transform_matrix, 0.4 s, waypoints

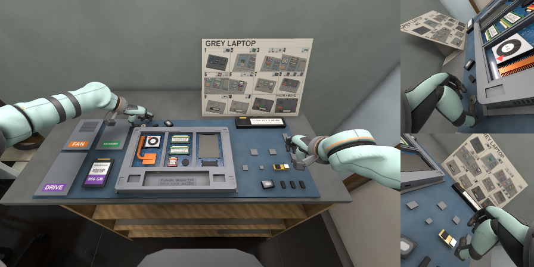R 416 -277 80, 0 0 -100, 100 0 0, 17, tips 14 19 90, 14 60 91, 5 37 63. L 611 233 15, 0 0 -100, -52 85 0, 18, tips 13 -18 91, 14 -61 91, 5 -37 63. Base. Head 0 43. Camera 139 0 527, 64 0 -77, 0 -100 0
right matrix: 0.001 1.000 0.002 0.416 1.000 -0.001 -0.003 -0.277 -0.003 0.002 -1.000 0.080; gripper: 0.017; thumb: 0.014 0.019 0.090; index: 0.014 0.060 0.091; middle: 0.005 0.037 0.063
left matrix: -0.853 -0.522 0.003 0.611 -0.522 0.853 0.001 0.233 -0.003 0.000 -1.000 0.015; gripper: 0.018; thumb: 0.013 -0.018 0.091; index: 0.014 -0.061 0.091; middle: 0.005 -0.037 0.063
base: 0.000 0.000 0.000
head: -0.001 0.752

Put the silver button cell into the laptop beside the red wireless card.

left matrix: -0.853 -0.523 0.003 0.612 -0.523 0.853 0.001 0.233 -0.003 0.000 -1.000 0.006; thumb: 0.014 -0.018 0.090; index: 0.014 -0.060 0.091
